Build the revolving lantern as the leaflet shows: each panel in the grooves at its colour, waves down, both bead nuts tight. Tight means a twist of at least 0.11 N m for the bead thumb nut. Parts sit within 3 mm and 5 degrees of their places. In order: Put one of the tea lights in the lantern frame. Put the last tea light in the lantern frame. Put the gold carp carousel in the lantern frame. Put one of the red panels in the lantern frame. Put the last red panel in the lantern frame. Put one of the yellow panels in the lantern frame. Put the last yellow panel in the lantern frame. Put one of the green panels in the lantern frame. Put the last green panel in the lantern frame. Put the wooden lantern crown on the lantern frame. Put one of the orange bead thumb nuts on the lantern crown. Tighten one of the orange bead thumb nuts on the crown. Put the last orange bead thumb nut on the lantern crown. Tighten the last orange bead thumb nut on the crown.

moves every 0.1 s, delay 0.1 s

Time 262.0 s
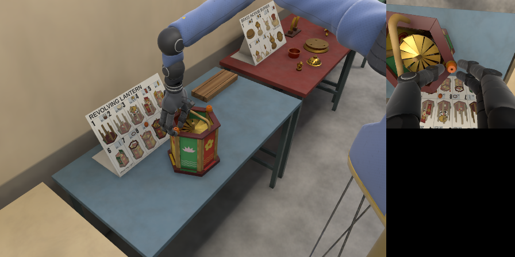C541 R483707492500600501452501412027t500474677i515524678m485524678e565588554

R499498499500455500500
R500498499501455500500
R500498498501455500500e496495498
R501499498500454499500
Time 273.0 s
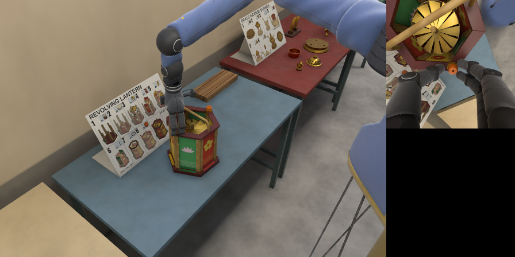C541 R482707493500600501543501410027t500475677i515524678m485524678e564587554

R500498497500456500500
R500498497500457500500
R501499497501457500500
R500498497501457500500e495496497
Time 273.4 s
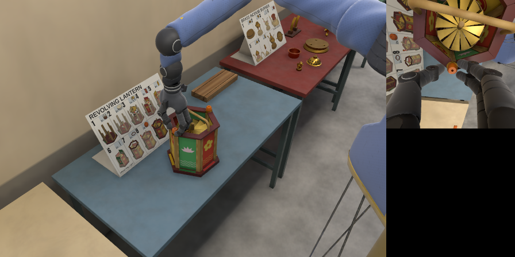C541 R481707492499600501590501456027t500475677i515524678m485524678e563586553

R500498497500457500500
R501498497500457500500
R503499497500457500500e499498499
R502498497500457500500
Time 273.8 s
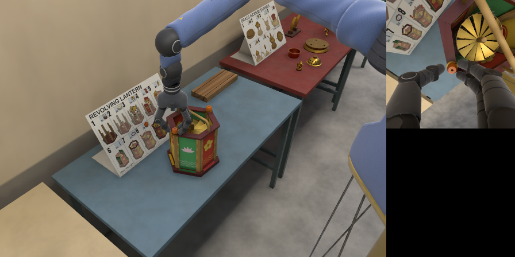C541 R481707491500600501598500521027t500475677i515524678m485524678e562584552

R501498497500457500500
R502498498500457500500
R503498498500459500500t500502500i500499500m500499500e498497498
R503498498501464500500t500508497i500494498m500495498
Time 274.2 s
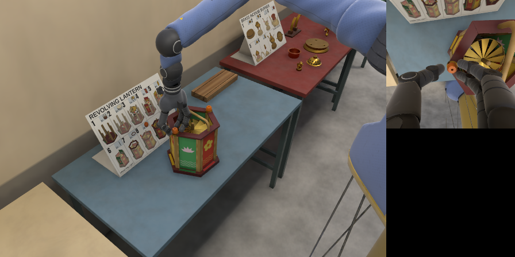C541 R482707490500600501564500576026t500475677i515524678m485524678e562582552

R502498498501473500500t500502500i500499500m500499500
R502499499500487500500t500509497i500493498m500493498
Rt500513495i500489497m500490497
R501498499500500500500t500512495i500490497
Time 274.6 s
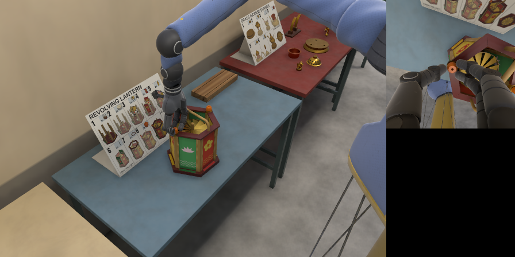C541 R482707490499600501544499590015t500482675i515520677m485518676e562582552

Rt500513494i500489496m500492497
Rt500509496i500492497m500496499
R501497500500504500500t500510497i500490497m500494499
R501497500500514500500
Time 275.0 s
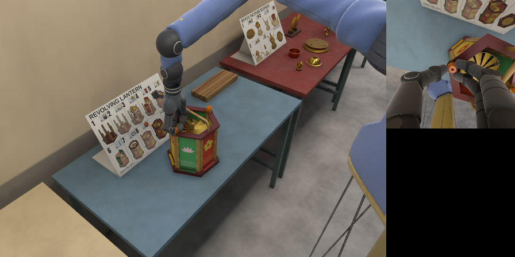C541 R482707490500600501546499589013t500482675i515519677m485517676e561582552

R500498500500525500500t500511496
R500498500500535501500t500513495i500489497m500493498e500502500
R500498500500541501500
R500498501500543500500t500514494i500488496m500492497
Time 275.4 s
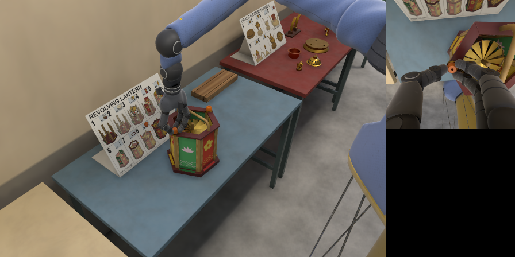C541 R481707490499600501583500556012t500482675i515519677m485516677e562583552

R500498502500543500500t500513495e501503501
R501498501500542501500t500512496i500490497m500494498
R502498501500542501500t500511496i500491497m500495498
R503498501500542500500t500510497i500492498m500497499
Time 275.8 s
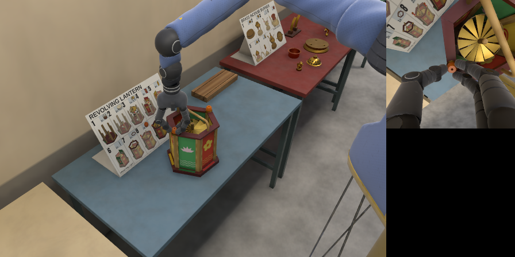C541 R481707491499600501600501494013t500482676i515518678m485515676e563585553

R503498501500543500500t500509497i500493498m500498499e499502499
R503499501500543500500t500507497i500494498
R503499501500542500500t500506498i500495499m500499500
R504499501500542500500t500505498i500496499
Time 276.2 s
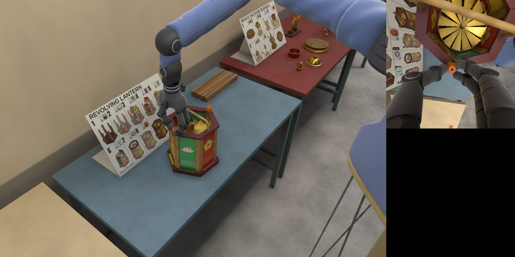C541 R481707492500600501575501434013t500482676i515518678m485516677e563586553

R504499501500542500500m500499500e502503501
R505499501500542500500t500504499i500496499e502501501
R505498500500543500500i500497499e502501501
R504499500500543500500i500499499
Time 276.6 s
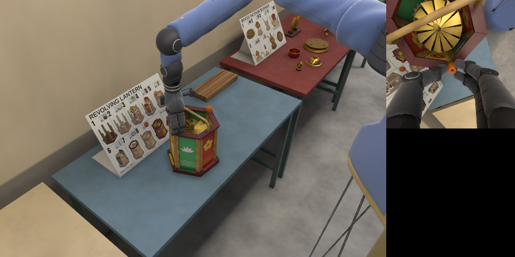C541 R482707493500600501519501402014t500482676i515517678m485519678e564586554

R504499499500542500500t500503499m500497499
R504499499500542500500t500501499i500500499
R504499499500541500500
R503498499500536500500t500502499i500499500m500494498e501501501
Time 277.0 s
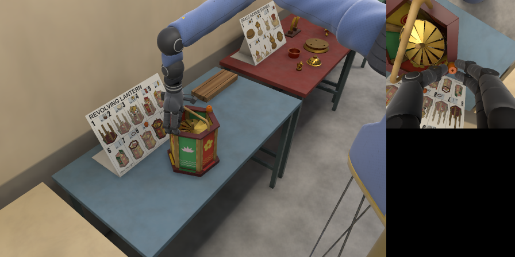C541 R483707493500600500456500410015t500482676i515518677m485521678e566588554

R503499499500526500500t500505498i500497499m500492497
R502499498501513500500t500509497i500494498m500489496
Rt500510497i500493498m500488496
R501498499500500500500t500509497i500495499
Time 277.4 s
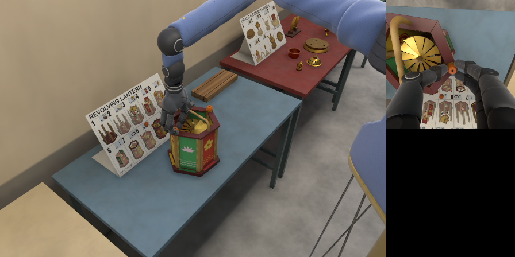C541 R483707492500600501435501424013t500483675i515516677m485520678e565588554

Rt500510496i500495499m500487496
Rt500511495i500494498m500486495
R501498499500504500500t500512495i500493498m500485495
R502499499500514500500
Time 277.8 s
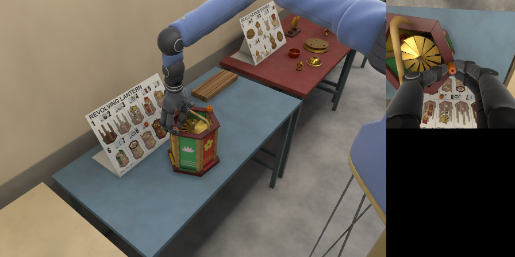C541 R483707492500600501433500425012t500483675i515516677m485520678e565588554

R502499498500524501500
R502500498500530501500
R502500498500533500500t500513495i500493498m500485495e499501499
R502500498500535500500t500515494i500491497m500483494
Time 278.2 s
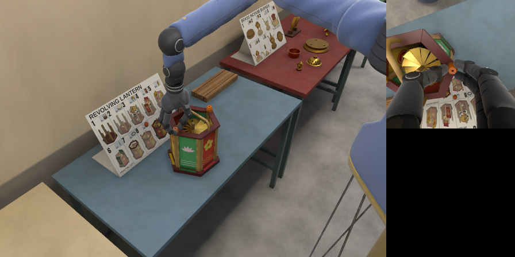C541 R484707492499600501408500460012t500483675i515516677m485520678e566589554

R502500497500535500500t500517493i500490496m500481493
R502500497500534500500t500518492i500489496m500480492
R502500497500534500500e499501500
R502500497500535500500t500517492
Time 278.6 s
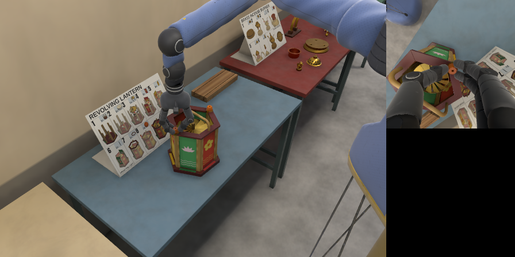C541 R484707491499600501401499513011t500484675i515515677m485520678e565590554

R502500497500532500500
R502500498500525500500
R502500498500517500500
R502500498500508500500
